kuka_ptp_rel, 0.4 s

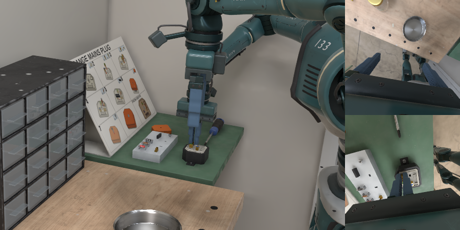R joints 94 62 -122 111 -99 63 -28, 396 -301 52, 1 0 -100, -98 18 -1, 5. L joints -20 131 35 118 127 -79 44, 364 262 341, 0 0 -100, 0 -100 0, 110. Torso joints 505. Base. Camera 304 1292 694, 10 -94 -34, -99 -13 7

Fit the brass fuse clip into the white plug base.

R: PTP_REL {A1 -0.19, A2 -0.07, A3 0.01, A4 0.03, A5 -0.26, A6 -0.12, A7 0.21}
R: GRIP(15.2)
L: PTP_REL {A1 0.07, A2 -0.03, A3 0.01, A4 0.04, A5 0.01, A6 -0.04, A7 0.02}
